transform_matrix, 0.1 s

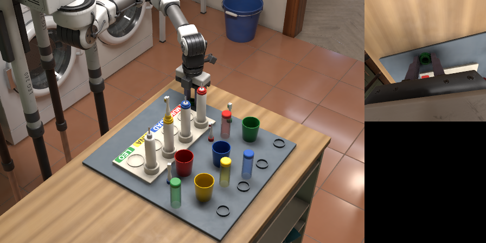R 550 189 26, 0 0 -100, 100 -1 0, 29. Base. Camera 1347 -955 1151, -45 61 -66, 81 59 -1
matrix: 0.014 1.000 -0.001 0.550 1.000 -0.014 0.001 0.189 0.001 -0.001 -1.000 0.026; gripper: 0.029
base: 0.000 0.000 0.000

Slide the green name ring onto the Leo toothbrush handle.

matrix: 0.014 1.000 -0.001 0.550 1.000 -0.014 0.001 0.189 0.001 -0.001 -1.000 0.032; gripper: 0.024
